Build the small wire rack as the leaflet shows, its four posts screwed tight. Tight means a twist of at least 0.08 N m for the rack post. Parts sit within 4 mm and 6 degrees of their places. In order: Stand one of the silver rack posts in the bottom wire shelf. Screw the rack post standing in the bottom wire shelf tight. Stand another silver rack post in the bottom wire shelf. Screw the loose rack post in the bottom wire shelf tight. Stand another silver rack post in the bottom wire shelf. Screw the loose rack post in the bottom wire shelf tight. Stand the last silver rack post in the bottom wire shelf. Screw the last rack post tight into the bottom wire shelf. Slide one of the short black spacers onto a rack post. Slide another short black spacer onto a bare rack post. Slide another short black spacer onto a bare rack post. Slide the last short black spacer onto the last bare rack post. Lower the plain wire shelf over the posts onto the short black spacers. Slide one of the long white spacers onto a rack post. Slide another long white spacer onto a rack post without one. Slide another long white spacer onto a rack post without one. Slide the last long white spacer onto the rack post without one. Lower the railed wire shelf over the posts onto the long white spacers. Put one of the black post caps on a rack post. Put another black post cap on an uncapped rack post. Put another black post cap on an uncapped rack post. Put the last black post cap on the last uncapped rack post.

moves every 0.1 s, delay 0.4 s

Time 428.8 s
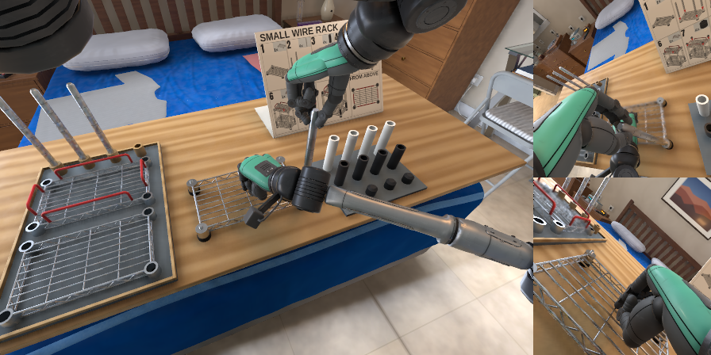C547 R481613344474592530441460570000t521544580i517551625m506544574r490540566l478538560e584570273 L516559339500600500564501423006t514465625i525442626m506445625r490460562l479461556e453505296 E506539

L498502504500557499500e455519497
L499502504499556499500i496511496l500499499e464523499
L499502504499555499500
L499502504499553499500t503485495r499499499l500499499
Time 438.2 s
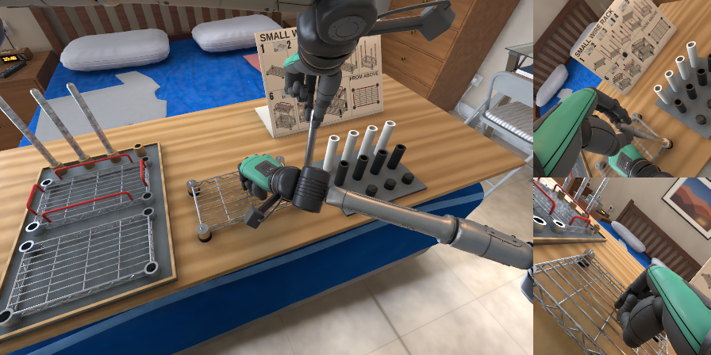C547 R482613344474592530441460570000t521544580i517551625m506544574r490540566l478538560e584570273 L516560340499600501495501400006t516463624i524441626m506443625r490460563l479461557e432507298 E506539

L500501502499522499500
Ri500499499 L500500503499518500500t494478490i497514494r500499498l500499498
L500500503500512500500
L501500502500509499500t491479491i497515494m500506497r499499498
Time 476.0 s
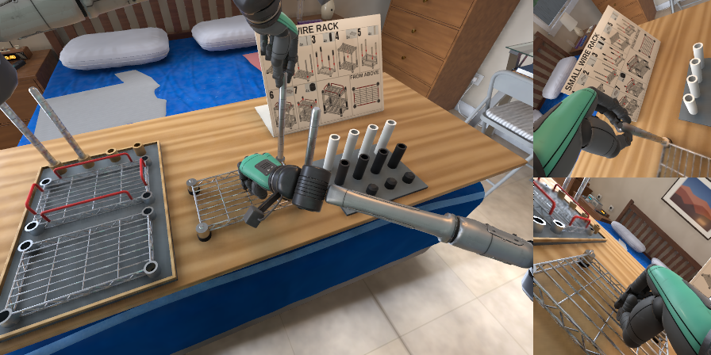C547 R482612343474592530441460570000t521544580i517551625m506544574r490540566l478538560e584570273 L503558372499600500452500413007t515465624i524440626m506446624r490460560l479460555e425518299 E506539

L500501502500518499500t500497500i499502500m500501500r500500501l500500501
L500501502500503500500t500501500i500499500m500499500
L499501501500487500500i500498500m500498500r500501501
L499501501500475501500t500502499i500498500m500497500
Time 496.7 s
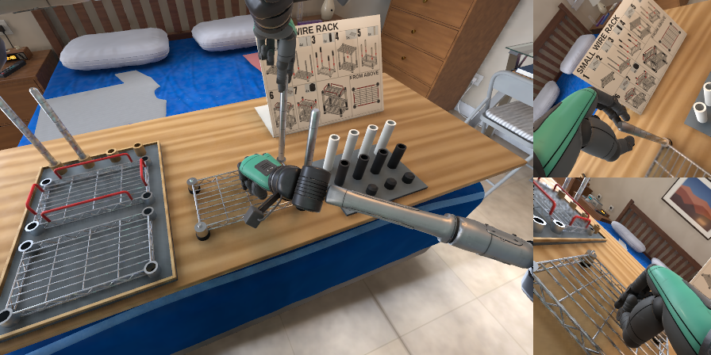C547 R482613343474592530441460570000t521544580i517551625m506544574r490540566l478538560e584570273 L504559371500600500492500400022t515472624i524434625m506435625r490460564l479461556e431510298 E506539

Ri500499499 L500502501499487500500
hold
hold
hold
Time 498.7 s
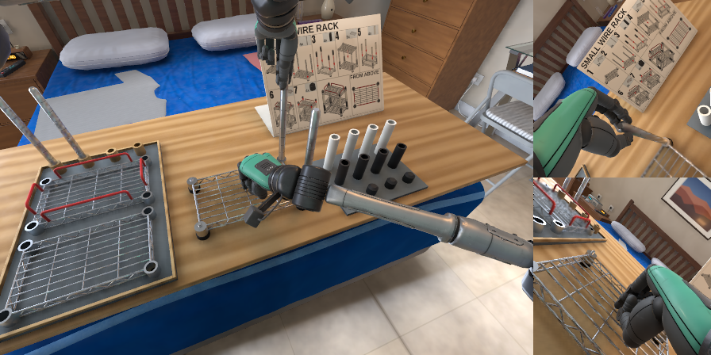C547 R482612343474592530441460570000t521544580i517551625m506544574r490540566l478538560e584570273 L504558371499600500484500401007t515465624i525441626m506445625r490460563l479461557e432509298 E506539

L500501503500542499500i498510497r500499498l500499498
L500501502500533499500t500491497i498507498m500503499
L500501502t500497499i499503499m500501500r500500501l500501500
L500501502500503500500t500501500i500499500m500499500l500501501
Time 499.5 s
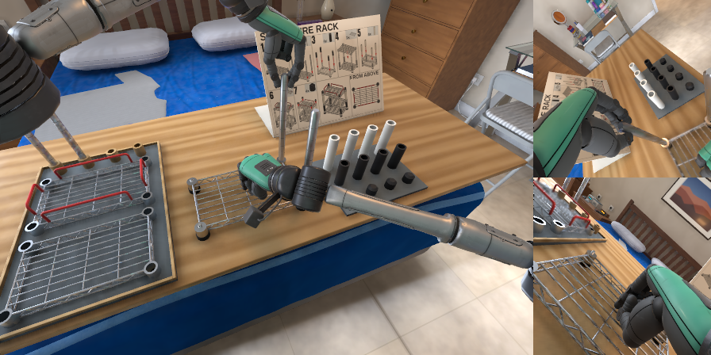C547 R481613343474592530441460570000t521544580i517551625m506544574r490540566l478538560e584570273 L504559372500600500406500465008t516466624i524440626m507446625r491460558l479460553e430524301 E506539

L500501500500453500500t500505500i500495499m500492500r500500502l501501502
L500501500500452500500t500503500i499497500l501501503
L501502501500451500500i499500500r500500502l500500502e522477497
L501501502500451500500r499500502l500500502
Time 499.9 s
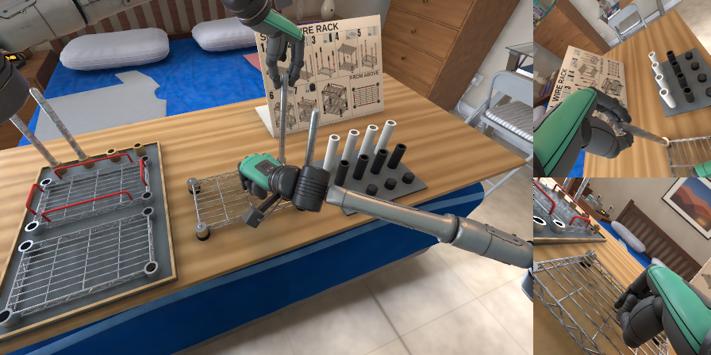C547 R482613343474592530441460570000t521544580i517551625m506544574r490540566l478538560e584570273 L504559372499600500426500433013t515468625i524438626m507442625r491460559l478461553e425521300 E506539

L501501502500451501500l500500502
L500500501500453501500t500498500i500502500m500501501r500500504l500500503
L500501501500459501500t500495499i500503499m500501500r500500503e541498499
L501502501499467500500t500499500i500502500m500501500
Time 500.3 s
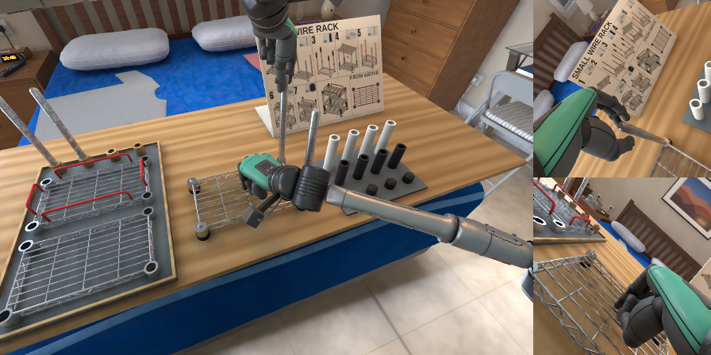C547 R482612343474592530441460570000t521544580i517551625m506544574r490540566l478538560e584570273 L504559372500600500484500401022t515472625i524434626m507435625r491460562l479461556e428511298 E506539

L501501501499477500500
L500502501499487500500
hold
hold
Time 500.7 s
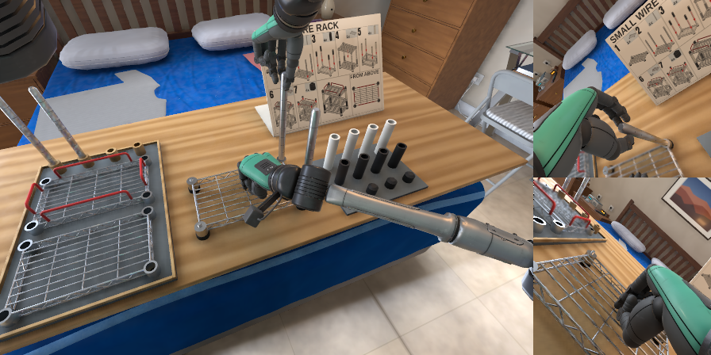C547 R482612343474592530441460570000t521544580i517551625m506544574r490540566l478538560e584570273 L504558371500600500543500410018t515469624i523436625m507436625r490460565l478461559e443508298 E506539

hold
Lt500495500i500506500m500505500
hold
Ri500499499 Lt500495500i500506500m500505500
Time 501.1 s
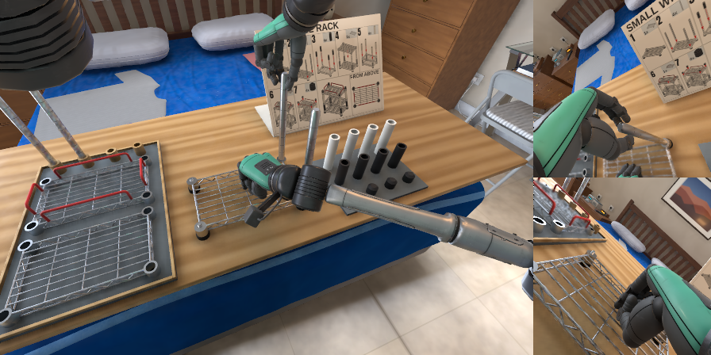C547 R482612343474592530441460570000t521544580i517551625m506544574r490540566l478538560e584570273 L504558371500600500558500418019t515470624i523436626m507436625r490460566l478461559e450509298 E506539

L500501502500502500500t500500499i500501499m500505500
L500501502500504500500i500501499m500505500
L500501502500508500500m500505500
L500501501499516500500m500503500
L500501502499525500500t500495499i499503499m499501499e474496500
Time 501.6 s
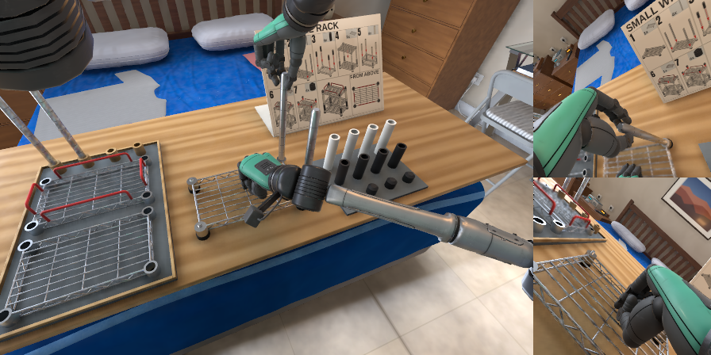C547 R482612343474592530441460570000t521544580i517551625m506544574r490540566l478538560e584570273 L504558371500600500557500418011t515467625i524441626m507441625r490460566l478461559e450509298 E506539

L499501502499536500500t501491498i499505499m499502498r500499498l501499498
L499501502500544499500t501489497i499506498m499503498r500500497e457501499
L499501503500548499500t500492498r500500497l501499497
L499501503500549499500t500491498i499507498r500500497
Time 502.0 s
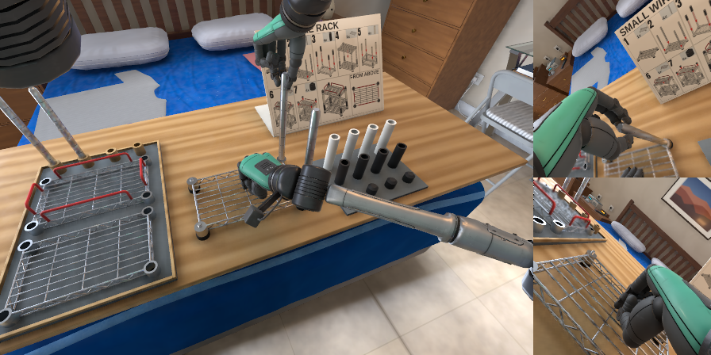C547 R482612343474592530441460570000t521544580i517551625m506544574r490540566l478538560e584570273 L504558371500600500547500412010t515468624i524441625m507445626r490460566l478461559e447508298 E506539

L499501503499549499500t500490497r500500497l500500498
L499501503499548499500m500503499r500500497l500500498e483522503
L500501504500548499500t500489497i498510497m500504499r500500497l500500498
L500501504500548499500l500499498
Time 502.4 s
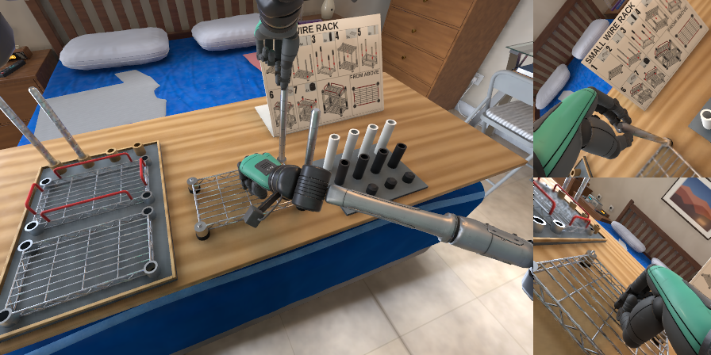C547 R482612343474592530441460570000t521544580i517550625m506544574r490540566l478538560e584570273 L504558371499600500492500400007t516466624i524441626m506446624r490460563l479460557e432509298 E506539

Ri500500499 L500502503499542499500r500499497l500499498
L500502503499533499500t500491498i499507498m500502499r500499499
Lt500497499i500502499m500501499r500500501l500501500
L499502502500502500500t500501500i500499500m500499500l500501501
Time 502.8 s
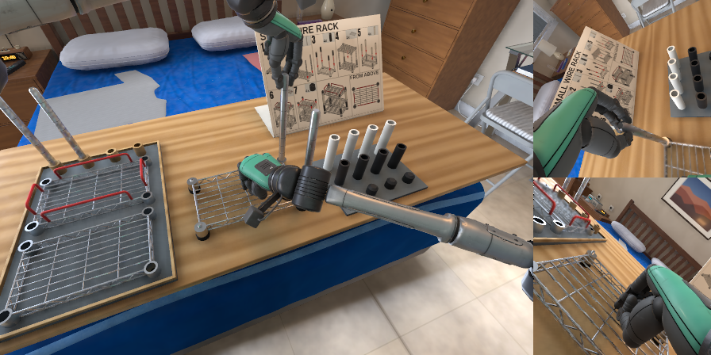C547 R482613343474592530441460570000t521544580i517550625m506544574r490540566l478538560e584570273 L504559372499600500431499427006t516465624i524441626m506447625r490460560l479460554e424518299 E506539

L499502501500487500500t500501500m500498500e488493497
L499501501500475500500t500502500i499498500m500498500
L499501501499464500500t500503500i500498500m500497500
L500501501499457500500t500506499i500494499m500492500r500500501l501500501
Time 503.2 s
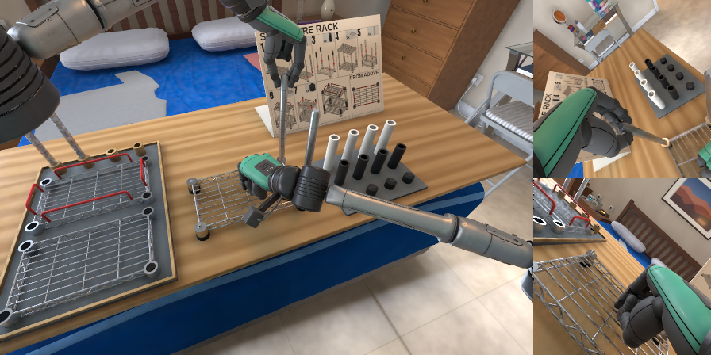C547 R481613343474592530441460570000t521544580i517551625m506544574r490540566l478538560e584570273 L504559372500600500406500465006t516466624i525441626m506447625r490459558l478459553e430525302 E506539

L500501501500453500500t500504500i500496499m500490500r500500502l500500503e500472494
L500501500500452500500t500502500l500500503
L500501501500452500500r500500502l500500503
L501501501500451501500r500500502e532481498
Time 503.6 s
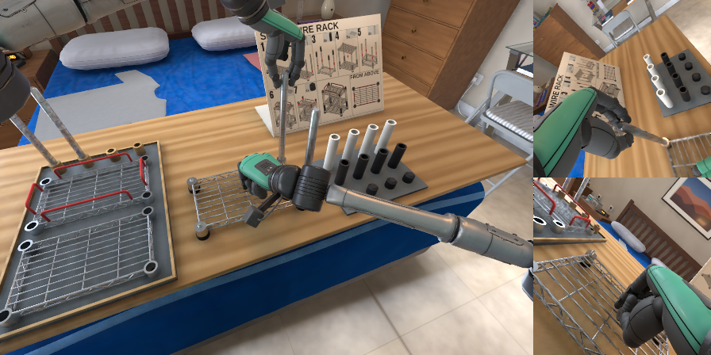C547 R482612343474592530441460570000t521544580i517551625m506544574r490540566l478538560e584570273 L504558372499600500421499438011t516468624i524438626m506445625r490460559l478460553e425520300 E506539

Ri500499499 L501501501500451501500m501500500r500500502l500500502
L501501501500452501500t500498500i500502500m501501500r500500504l501501502
L501502501499459500500t500496499i499501500e541500500
L501502501499467500500t500499500i500501500
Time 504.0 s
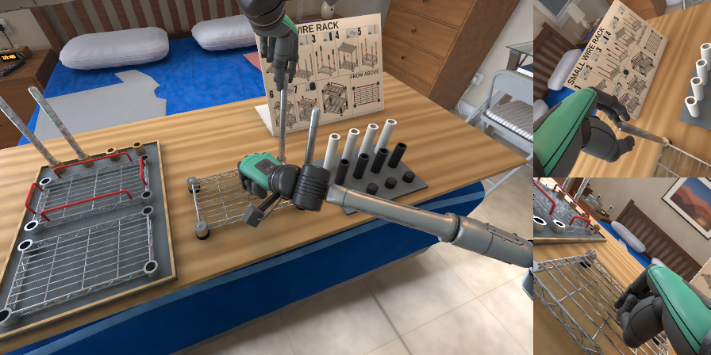C547 R482612343474592530441460570000t521544580i517551625m506544574r490540566l478538560e584570273 L504558371500600500475500403022t515472624i524434625m506435625r490460561l478460557e428510298 E506539

L500501501499478500500t500498500i500501500
L500502501499487501500t500494498i500503499m500503499r500500498l500499498
L500501502500494501500t500499500i500501500m499500500r499500500l500499500
Lt500496499i499502500m500502500r500500499l500500499
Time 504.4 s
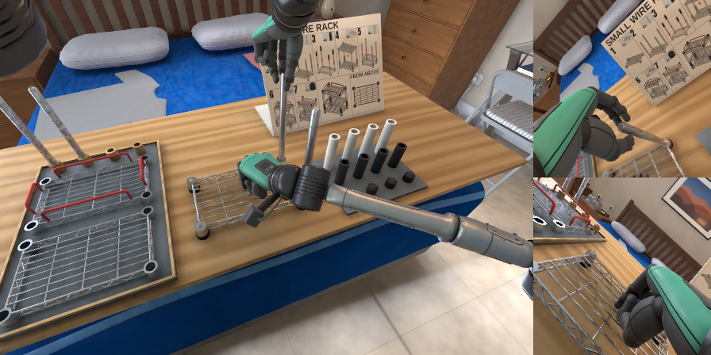C547 R481612343474592530441460570000t521544580i517551625m506544574r490540566l478538560e584570273 L504558371500600500538500408019t515470624i524435625m506435625r490460565l479461559e443507298 E506539

Lt501493498i499504499m500504499r500500497l500500498
Lt500503501i500499501m500499501r500500501l500500501
Lt500505502i501498501m500500501
Lt500505501m500503501
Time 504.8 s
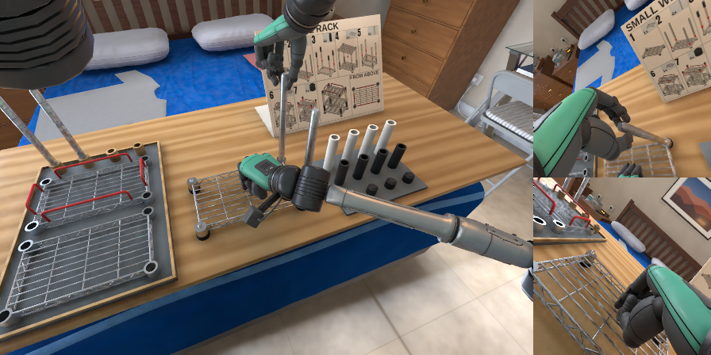C547 R482612343474592530441460570000t521544580i517551625m506544574r490540566l478538560e584570273 L504559371500600500558500418014t515467623i524437625m506437624r490460565l479460558e451509298 E506539

L499502502499501500500
Lm500505500
Ri500498499 L499501502499502499500m500505500
L500501502500504499500m500505500
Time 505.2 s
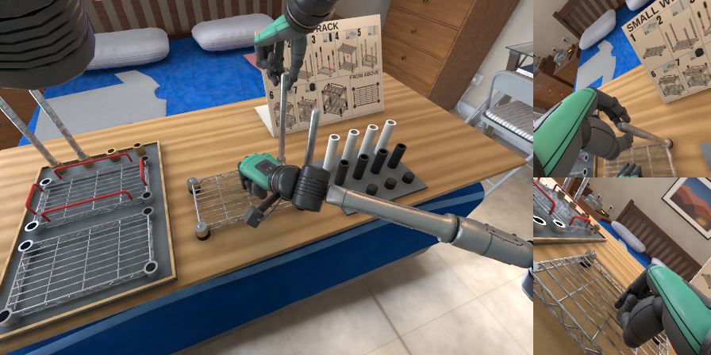C547 R482612343474592530441460570000t521544580i517551625m506544574r490540566l478538560e584570273 L504559371500600500558500418016t515468624i524437626m506437625r490460565l479461559e451509298 E506539

L500501502500508500500m500505500
L500501502500516500500t500498500i500502499m500501499
L500501503500525500500t500493499i499505499m500503498r500500499l500500499e474494499
L499501503500536499500t501488497i499507498m500505497r500500497l501500497
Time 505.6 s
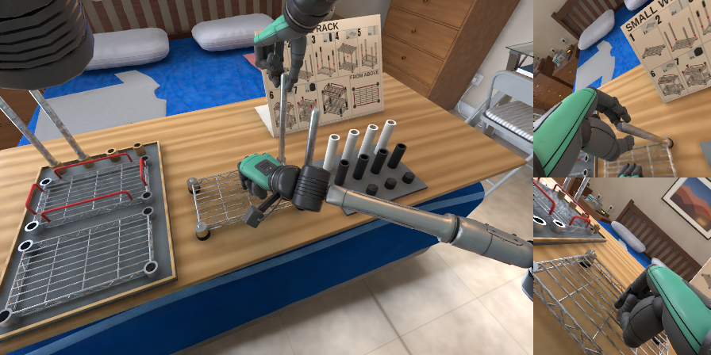C547 R482612343474592530441460570000t521544580i517551625m506544574r490540566l478538560e584570273 L504559371500600499557500418015t515471624i524437626m506443625r490460566l478461559e451509298 E506539

L499501502499544499500t501488497
L499501503499548499500t500494498r500500497l501499497e459508500
L499501503500548499500m499503499r500500497l501500498
L500501503500548499500t499493498l500500498
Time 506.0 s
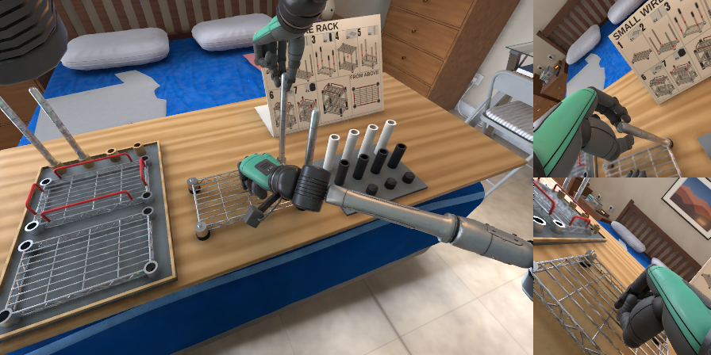C547 R482612343474592530441460570000t521544580i517551625m506544574r490540566l478538560e584570273 L504558371500600500538500408011t515469624i524439625m506446625r490460566l478461559e444507298 E506539

L500501503500548499500t499492498i499505499m499503499r500500497l500500498
L500501503500549500500t500491497i499507498l500500498
L500501503500548500500r500499497l500499498
L500501503500542499500i499508498m500503499l500499498
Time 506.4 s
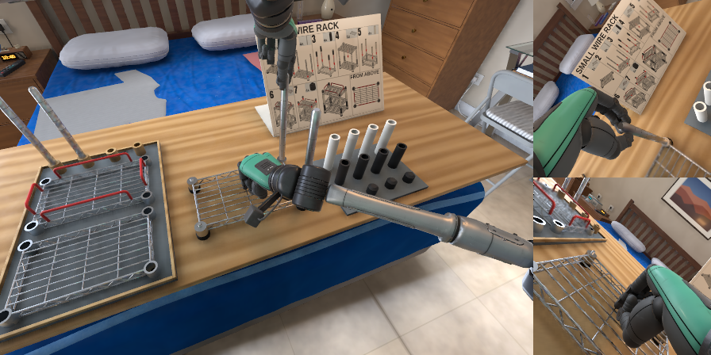C547 R482612343474592530441460570000t521544580i517550625m506544574r490540566l478538560e584570273 L504559371499600500475499403007t516466623i524440625m506448624r490460562l479460556e429510298 E506539

Ri500499499 L500501503500533499500t500493498i499506498m500502499l500500499e519512506
L500501502500518500500t500498500i499502500m501500500r500501501l500501500
L500501502500503501500t500501500i500499500m500498501l500501501
Ri500499499 L499501501500487500500t500501500i500499500m500497501
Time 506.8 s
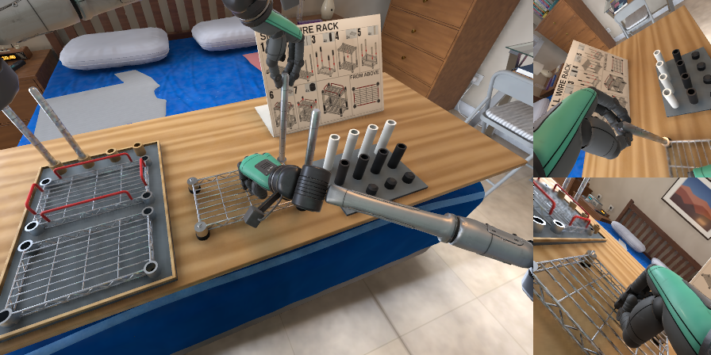C547 R482612343474592530441460570000t521544580i517550625m506544574r490540566l478538560e584570273 L504559372499600500420499439005t516465623i524440625m505450624r490460559l479460553e425520300 E506539

L498501501500475500500t500502500i500498500m500496501
Ri500500499 L499501501500464500500t500502500i500498500m500496500e483480493
L500502501500456501500t500504500i500496499m500492500r500500501l501500501
L500502500500453500500m500488501r500500503l501501502
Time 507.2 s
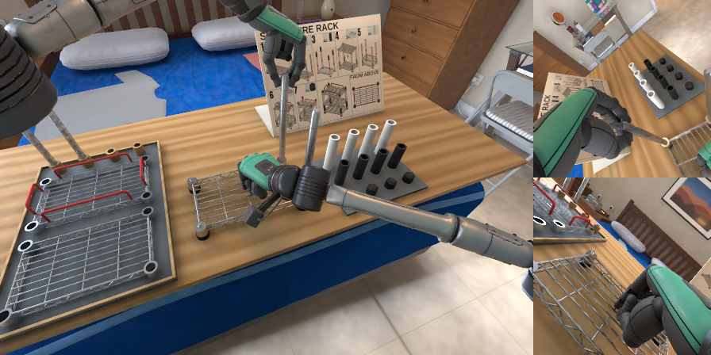C547 R482612343474592530441460570000t521544580i517550625m506544574r490540566l478538560e584570273 L504559372500600500407500464006t515466624i524439626m506451624r490460558l478460553e430523301 E506539

L500501500500452500500t500503501i500499500r500500504l501502503
L500501501499452500500e523477497
L501501502500451500500m500498500r500500502l500500502
L501501502500451501500r500500502l500500502
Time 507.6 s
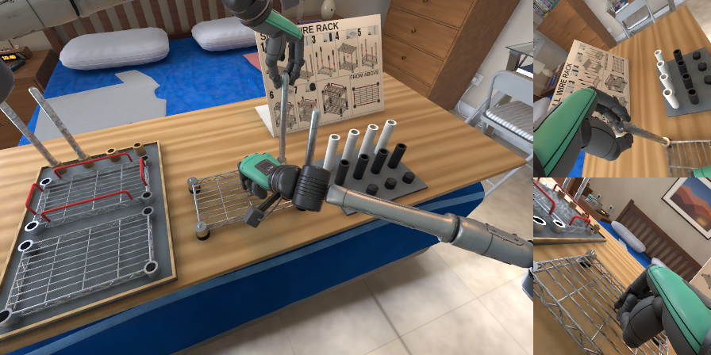C547 R482612343474592530441460570000t521544580i517550625m506544574r490540566l478538560e584570273 L504559372499600500432500427012t515468623i524436625m506445624r490460559l478460553e424517299 E506539

L501501501500452501500t500499500r500499503l500499503e545494500
L500501501499459500500i500501500m501501500r500500502l500500502
L500501501500467500500l500499501
L500502501499478501500m500501500
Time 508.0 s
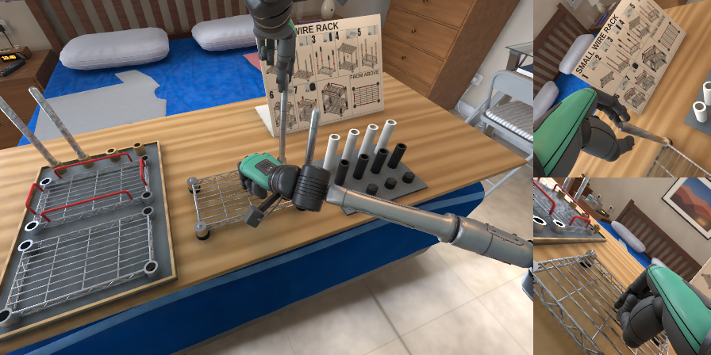C547 R482612343474592530441460570000t521544580i517551625m506544574r490540566l478538560e584570273 L504559371500600500492500400021t515471624i524435625m506436625r490460563l479462556e432508298 E506539

L501502501499487501500
hold
L500501502500498500500
L499501502
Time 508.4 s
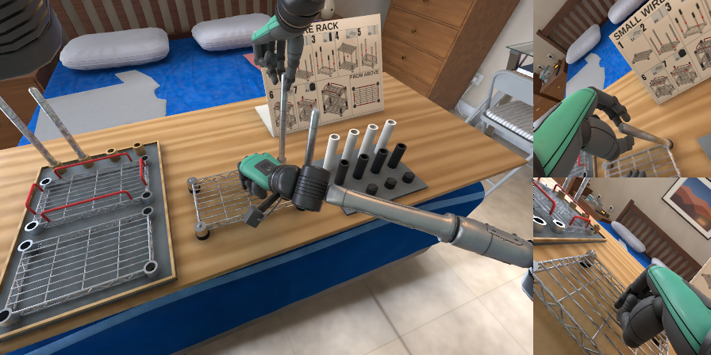C547 R481612343474592530441460570000t521544580i517551625m506544574r490540566l478538560e584570273 L504558371501600500548500412020t515471624i524435625m507436625r491460566l479461559e447507298 E506539

hold
hold
hold
L501501502t500495500i500505500m500504500
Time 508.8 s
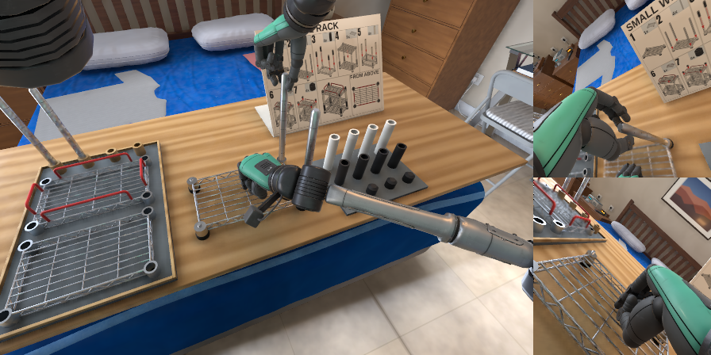C547 R482612343474592530441460570000t521544580i517551625m506544574r490540566l478538560e584570273 L504559371500600500558500418019t515471624i524436625m506436625r491460566l479461559e451508297 E506539

L501501501499501500500
L501502501499502500500t500495500i500505500m500504500
L500502502500502500500t500495500i500505500m500504500
L500501502500504500500t500501500i500501500m500504501
L499501502500507500500m500504500
L499502502500516499500i499500499m500505500e482493500
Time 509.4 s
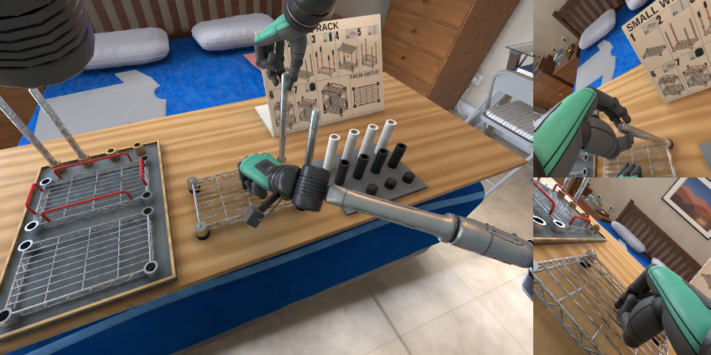C547 R482612343474592530441460570000t521544580i517551625m506544574r490540566l478538560e584570273 L504558371500600500558500418013t515468625i524439625m506439625r491460566l479461559e451508297 E506539

L499502502500525499500m500506499
L499501502499536499500t500495499i499504499m500501499
L500501502499544500500t501490498i499506499m500502498r499499498l500500498
L500501503500548499500t500492498i499505499m500501499r500500497e460507500
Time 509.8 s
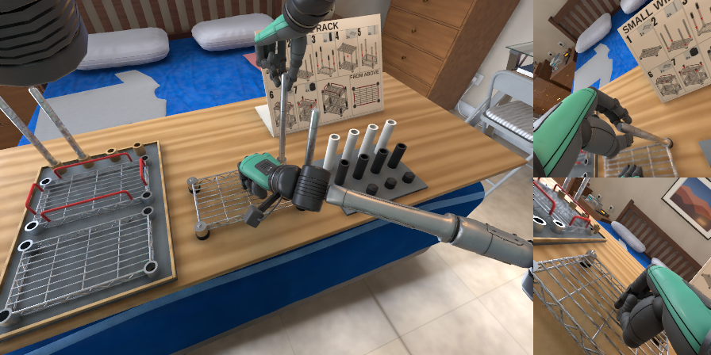C547 R482612343474592530441460570000t521544580i517551625m506544574r490540566l478538560e584570273 L504559371500600500553500415010t515467625i524440626m506444626r491460566l479461559e449508298 E506539

L500501503500549499500t500493498i499506498m500502499r500500497l501500497
L500501503500549499500t500492498r500500497
L499501503499548500500t501491497i499507498m500503498r500500497l501499498
L499501504500548500500r500500497l500499498
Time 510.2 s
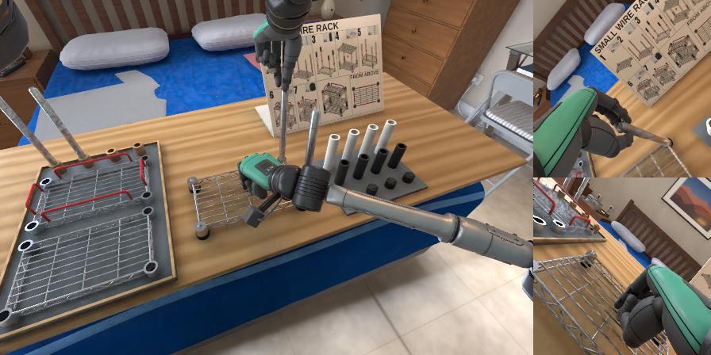C547 R482612343474592530441460570000t521544580i517551625m506544574r490540566l478538560e584570273 L504559371499600499509499400007t515466624i524440626m506446625r490460565l479461559e436507298 E506539

L500501504500548499500t501490497r500500497l500500498
L500501503500542499500t501489497i498509497l500500498e514520507
L500501502500533499500t501491498i499507498
L500501502500518500500t500497499i500502499m500501500r500500501l500499500
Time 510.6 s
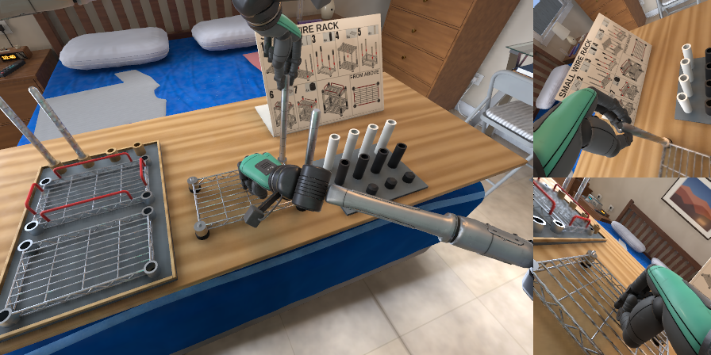C547 R482612343474592530441460570000t521544580i517551625m506544574r490540566l478538560e584570273 L504559371499600500445499417007t515465624i524440626m506447625r490460561l479460555e425514298 E506539

L499501502500503500500t500501500i500499500m500499500l500500501
L499501501500487501500t500502500i500499500m500498500
L499501501500475501500t500502500i500498500m500497500
L499501501500464501500t500503500i500498500m500497500e484478492
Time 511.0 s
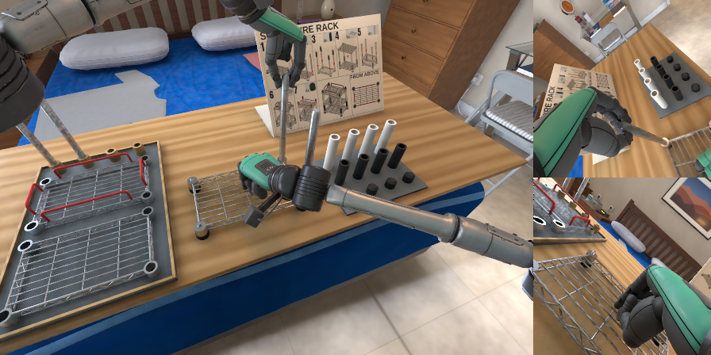C547 R482612343474592530441460570000t521544580i517551625m506544574r490540566l478538560e584570273 L505559372500600500408500461006t515465624i524440626m506448624r490460558l479460553e429523301 E506539

L499501501500456500500t500505500i499495500m500492501r500500501l500500501
L499501500500452500500t500504500i499496500m500491501r500500502l500500502
L501501500500452500500
L501501501500452500500i500500499r500500502l500500502e523476496
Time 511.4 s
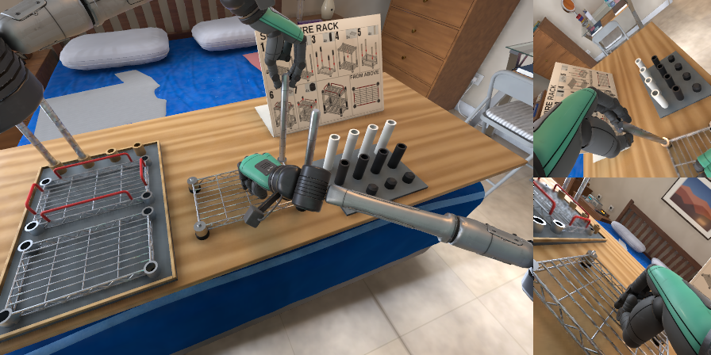C547 R482612343474592530441460570000t521544580i517551625m506544574r490540566l478538560e584570273 L504559372499600500413499450010t515467625i524438626m506446624r490460560l478460554e427522301 E506539

L501501502500452500500m500498500r500500502
L500501501500451500500r500500502l500500502
L500501501500452501500t500498500i500502500m500501500r500499504l501501503e543494499
L501501501499458501500t500495499r500499502l501501502
